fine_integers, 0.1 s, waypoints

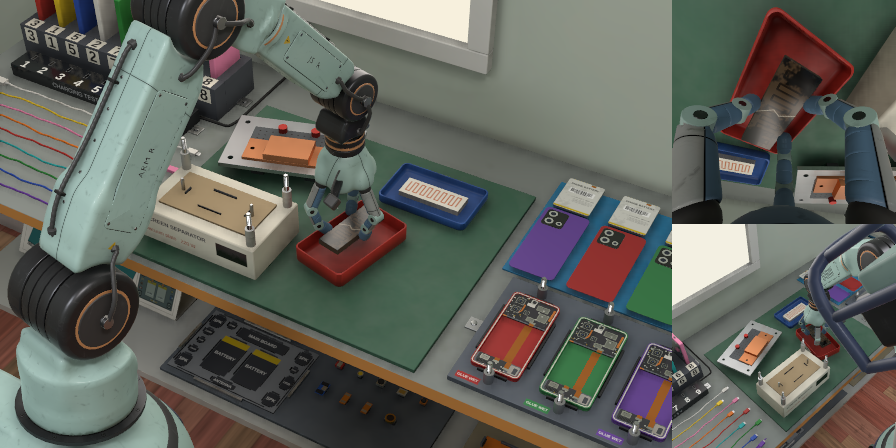R 442 -99 61, 0 0 -100, 20 98 0, 50, tips 0 -36 146, 27 16 146, -27 16 146. Base. Camera -679 -787 1222, 63 40 -66, 52 -85 -2
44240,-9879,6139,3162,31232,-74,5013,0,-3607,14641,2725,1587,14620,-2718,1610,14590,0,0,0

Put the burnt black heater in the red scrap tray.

44235,-9741,3996,3176,31219,-86,3528,0,-2960,14491,2503,1206,14447,-2581,1214,14436,42,43,0
